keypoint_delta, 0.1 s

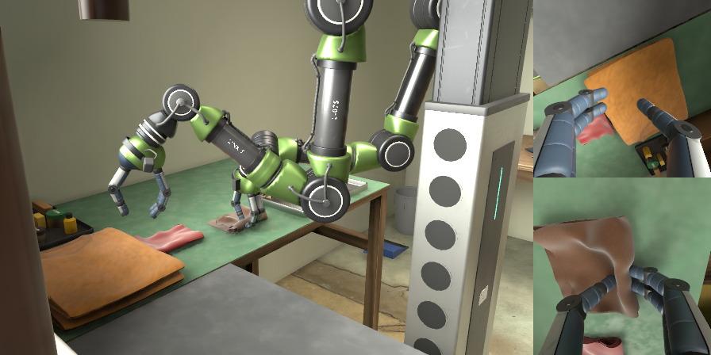R -64 514 1227, -2 100 2, 71 3 -70, 17, tips 0 -16 146, 12 18 147, -12 19 146. L -266 347 896, -13 99 -4, -94 -14 -30, 40, tips 0 29 145, 12 -28 147, -12 -28 147. Base. Camera 534, 0 30 95, 100 1 0

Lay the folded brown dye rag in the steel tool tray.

R494500507514501485499498500t500506500i500494500m500495500 L500500500504501502496499499t500500500i500500500m500500500 B500500500
